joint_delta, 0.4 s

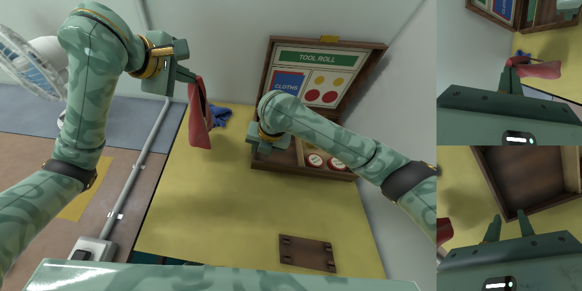R joints 60 28 -63 108 96 -128 127, 468 -118 863, 15 -2 -99, -27 -96 -2, 35. L joints 53 19 -25 123 83 -121 -18, 536 94 1079, 62 -44 -65, -66 15 -73, 2. Torso joints 304. Base. Head 3 54. Camera 152 4 1329, 58 3 -81, 5 -100 0

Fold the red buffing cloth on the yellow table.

L500500500500499500500499 B500500500 E501500
